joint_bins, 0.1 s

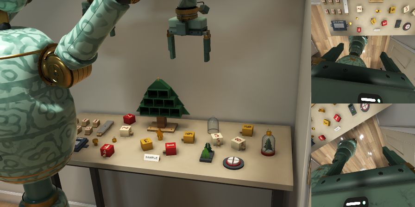R joints 7 135 -10 105 160 -91 31, 331 -469 1317, 0 0 -100, 0 -100 0, 110. L joints 128 1 -99 73 164 -114 108, 409 -42 1358, 0 0 -100, 0 -100 0, 110. Torso joints 474. Base. Camera -633 -974 1633, 76 51 -40, 53 -85 -8

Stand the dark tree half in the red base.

127 127 128 127 128 128 127 255 128 127 128 126 128 127 128 255 128 138 110 139
